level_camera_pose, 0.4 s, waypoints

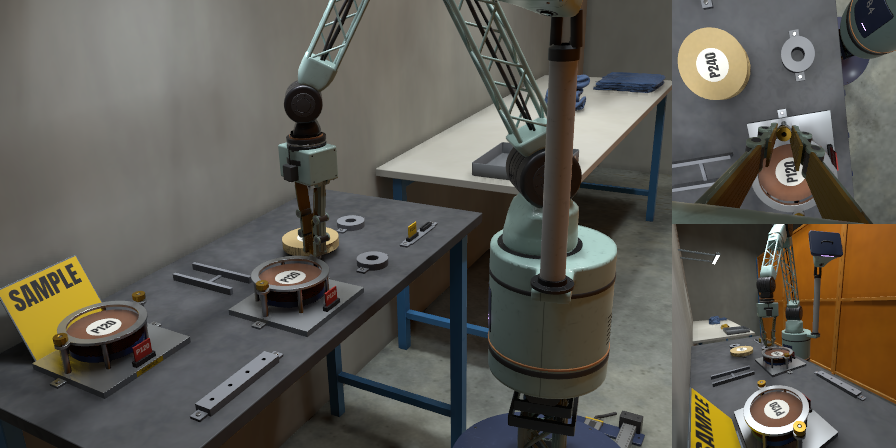R -92 660 1573, 0 100 0, 64 0 -77, 27. Base. Camera 1619, -2 36 93, 100 6 0
R477665643500600500564500423027 B500500500

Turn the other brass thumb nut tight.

R477665643500600500501500400012
